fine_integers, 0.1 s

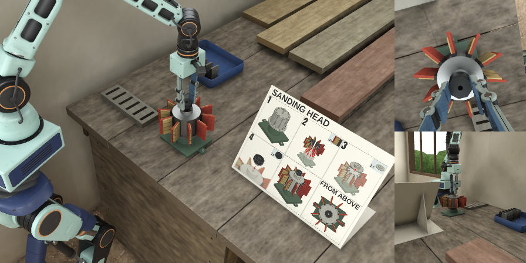R 418 -343 177, 1 1 -100, -97 26 0, 36. Base. Camera -578 -928 1105, 65 35 -68, 50 -87 3
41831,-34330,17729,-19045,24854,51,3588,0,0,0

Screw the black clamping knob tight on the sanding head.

41806,-34287,17629,-12884,28603,294,2608,0,2,0
